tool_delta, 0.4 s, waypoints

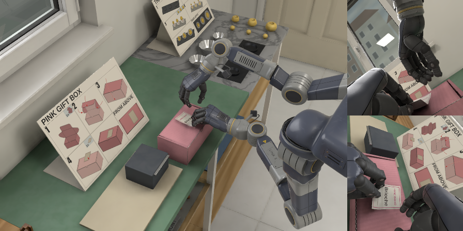R 80 1078 1278, 3 100 1, -93 3 -36, 27, tips 15 26 124, 21 68 125, 4 68 125, -13 68 121, -27 71 109. L 89 1094 1199, -70 62 37, 55 79 -28, 0, tips 14 -40 124, 20 -50 125, 4 -52 125, -12 -46 121, -28 -49 109. Camera 1212, 0 67 74, 100 0 0

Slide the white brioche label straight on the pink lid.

R500500500500500500501t500499500i500500500m500500500r500500500l500500500 L500477497500500496502t500504500i500497501m500497500r500497500l500497500
